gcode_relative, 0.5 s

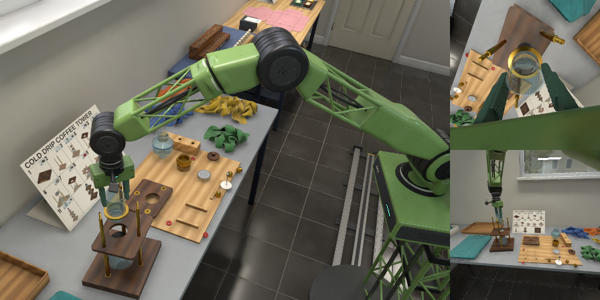R 1025 314 316, -1 0 -100, 79 61 0, 55. Base. Camera 693 1087 1189, 3 -78 -63, -99 -13 10

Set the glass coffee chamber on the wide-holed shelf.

G91 G1 X-0.5 Y0.1 Z-50.5 A0.0 B0.0 C0.0 S45.5
